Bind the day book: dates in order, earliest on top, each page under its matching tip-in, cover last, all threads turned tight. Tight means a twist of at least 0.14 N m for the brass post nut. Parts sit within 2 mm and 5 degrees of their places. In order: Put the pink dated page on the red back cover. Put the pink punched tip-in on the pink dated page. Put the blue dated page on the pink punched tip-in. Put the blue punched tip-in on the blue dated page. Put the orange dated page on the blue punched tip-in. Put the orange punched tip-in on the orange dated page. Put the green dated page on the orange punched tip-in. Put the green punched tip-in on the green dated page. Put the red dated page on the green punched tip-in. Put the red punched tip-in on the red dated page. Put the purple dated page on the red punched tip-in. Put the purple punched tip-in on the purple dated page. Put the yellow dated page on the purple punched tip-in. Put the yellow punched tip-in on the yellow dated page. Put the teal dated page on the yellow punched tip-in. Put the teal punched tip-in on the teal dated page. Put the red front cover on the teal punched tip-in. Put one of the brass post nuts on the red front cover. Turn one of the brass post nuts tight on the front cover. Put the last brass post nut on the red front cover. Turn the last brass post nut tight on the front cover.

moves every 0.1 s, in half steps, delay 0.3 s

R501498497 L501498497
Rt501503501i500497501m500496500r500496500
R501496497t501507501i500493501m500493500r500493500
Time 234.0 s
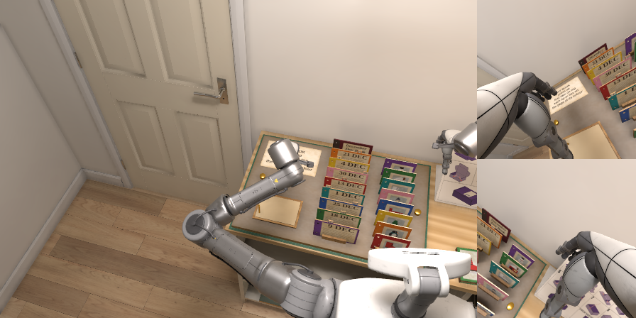C551 R655796483500600500521500598104t509490633i525612635m507613635r489613631e713765401 L530808486500600500479500402104t509510633i525388635m507387635r489387631e456798420

R501494497t502510500i500490500m500490500r500490500
Rt502510500i500490499m500489500r500490500
Rt502509500i500491499m500489500r500489500
Rt501509500i500491500m500489500r500489500
Rt502510500i500490500m500490500r500489500
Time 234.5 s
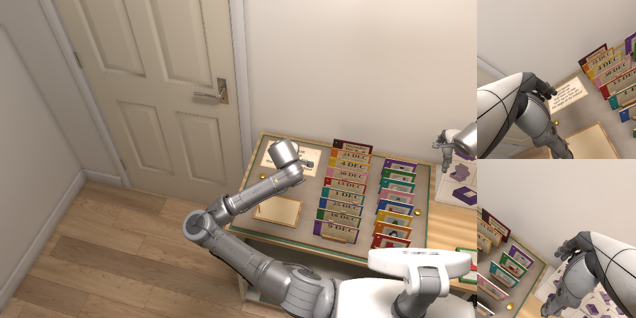C551 R655796483500600500521500598091t510497634i525604636m506606635r489606631e713765401 L530808486500600500479500402104t509510633i525388635m507387635r489387631e456798420

Rt502510500i500490500m500489500r500490500
Rt502510500i500490500m500489500r500490500
R502498495t502510500i500489500m500489500r500489500
Rt502509500i500489500m500489500r500489500
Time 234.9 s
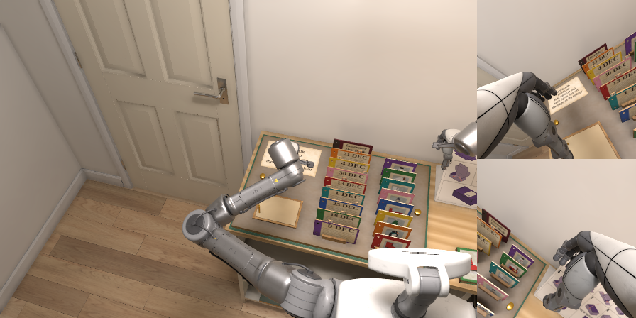C551 R655796483500600500521500598063t512511634i525590635m506590635r489590631e713765401 L530808486500600500479500402104t509510633i525388635m507387635r489387631e456798420

R500496496t501509500i500489500m500489500r500489500
Rt501509500i500489500m500490500r500490500
Rt502509500i500495500m500495500r500495500
Rt500503500i500495500m500496500r500496500
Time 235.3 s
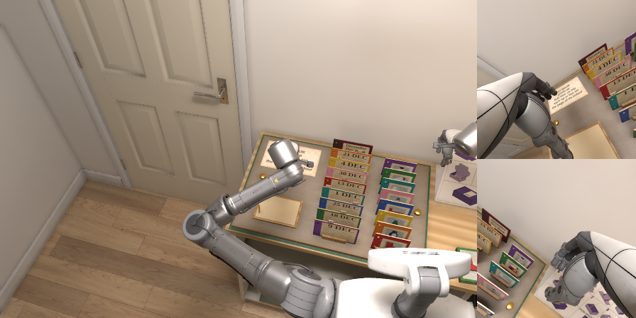C551 R656796483500600500521500598038t514522634i525577635m506576635r489576631e713765401 L530808486500600500479500402104t509510633i525388635m507387635r489387631e456798420

Rt501503500i500498500 B500501500
Rt499500500i500499500m500499500 B501506500
Rt501510498i499495499m500497499 B503514501
Rt500501500i500499500m500500499 B505523502
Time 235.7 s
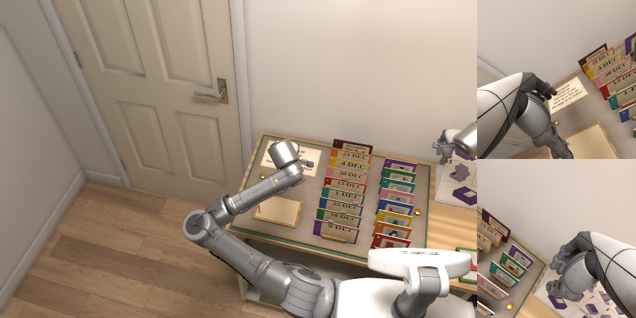C551 R655796483500600500521500598022t515531634i525569635m506568635r489569631e713765401 L530808486500600500479500402104t509510633i525388635m507387635r489387631e456798420

Rt500503499i500498499m500499499 B506531502
Rt500498501i501502500m500502500 B508538503
Rm500501501 B509545503
R498498496i500502501 B511552504
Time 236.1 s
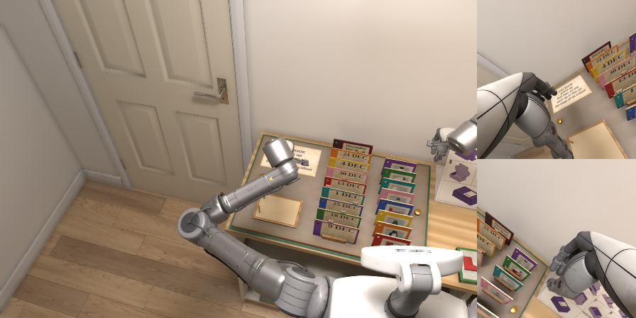C551 R649796486500600500521500598014t516535633i524565635m506566635r489568631e708765403 L524808489500600500480500402104t509510633i525388635m507387635r489387631e451798422

B512558504
B513562505
B513566505
B513569505
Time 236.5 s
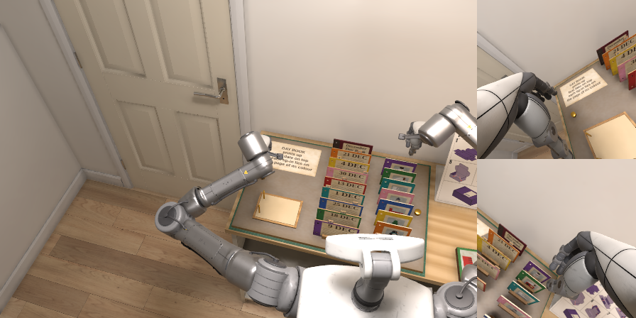C551 R629796494500600500520500598017t516534634i525567635m506567635r489568631e691765412 L504808496500600500480500402104t509510633i525388635m507387635r489387631e433798428

B514571505
B515572505
B515573505
B514572505
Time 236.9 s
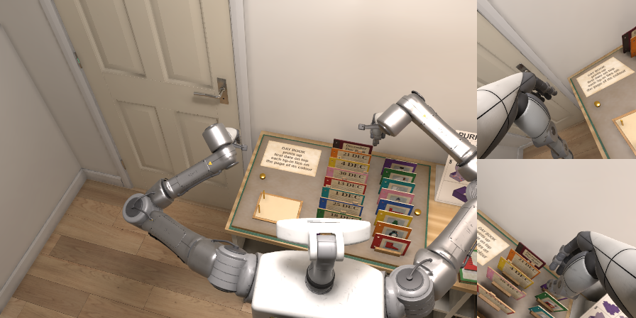C551 R600796506500600500518500598017t516534634i525567636m506567635r489568631e664765424 L475808506500600500482500402104t509510633i525388635m507387635r489387631e407798437

B514570505
B513567505
B512562505
B511557505
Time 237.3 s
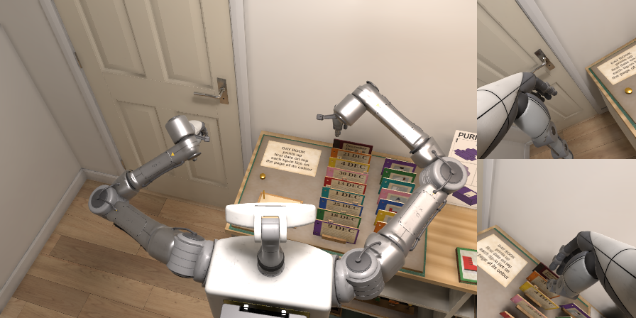C551 R569796519500600500517500599017t516534634i525567636m506567635r489568631e634765437 L444808517500600500483500401104t509510633i525388635m507387635r489387631e377798446

B511552504
B510546503
B508538502
B506531502
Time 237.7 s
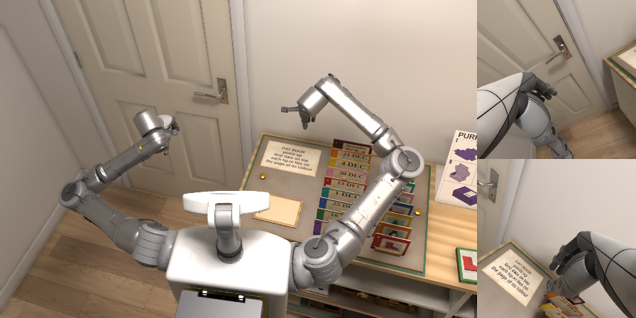C551 R542796529500600500515500599017t516534634i525567636m506567635r489568631e608765449 L417808525500600500485500401104t509510633i525388635m507387635r489387631e350798454

B504522502
B503514501
hold
hold
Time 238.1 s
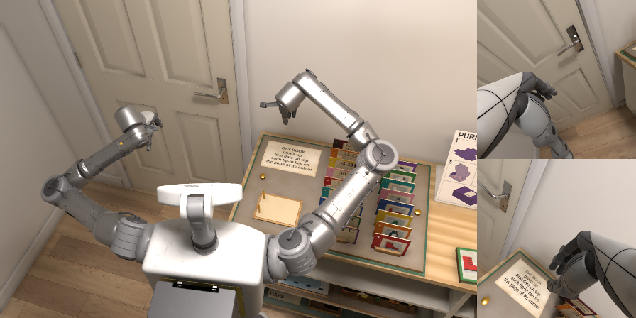C551 R527796535500600500515500599017t516534634i525567636m506567635r489568631e592765455 L401808530500600500485500401104t509510633i525388635m507387635r489387631e334798459

hold
hold
hold
hold
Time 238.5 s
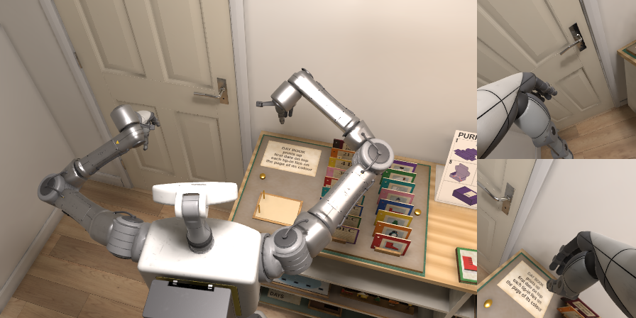C551 R525796536500600500515500599017t516534634i525567636m506567635r489568631e588765457 L400808531500600500485500401104t509510633i525388635m507387635r489387631e330798460

hold
hold
hold
hold
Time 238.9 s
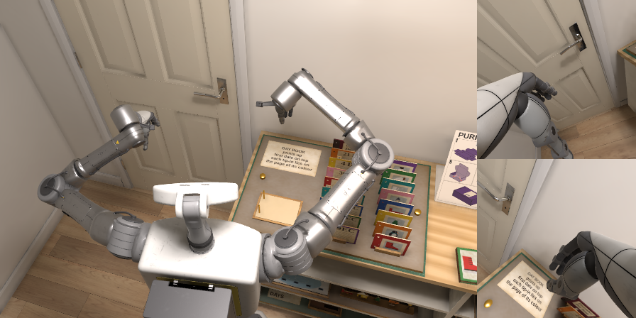C551 R525796536500600500515500599017t516534634i525567636m506567635r489568631e588765457 L399808531500600500485500401104t509510633i525388635m507387635r489387631e330798460

R498500494500502504500
R493500490498504512500
R487502484498508520500e508500492
R482502478495512528500e512502488
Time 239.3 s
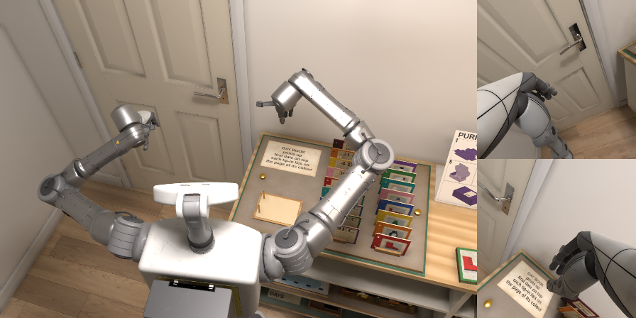C551 R525796536500600500515500599017t516534634i525567636m506567635r489568631e588765457 L399808531500600500485500401104t509510633i525388635m507387635r489387631e330798460

R476500471493516538500e515502485
R472498466488520549500e523506477
R468492462485524557500e524506474
R463484455480530563500e530508468
